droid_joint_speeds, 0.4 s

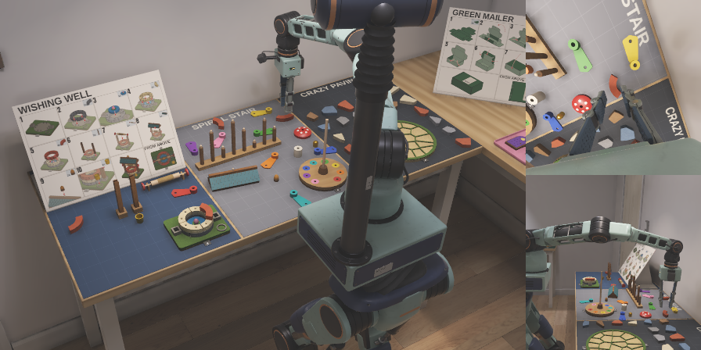R joints 35 75 59 52 -58 78 -69, 678 -146 868, -1 1 -100, 98 -21 -2, 34. Torso joints 355. Base. Camera -831 766 1957, 69 -38 -62, -48 -88 0

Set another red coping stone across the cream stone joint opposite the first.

[-0.02, 0.04, -0.02, -0.04, 0.00, -0.01, -0.02, 0.76, 0.000, 0.000, 0.000, 0.000]
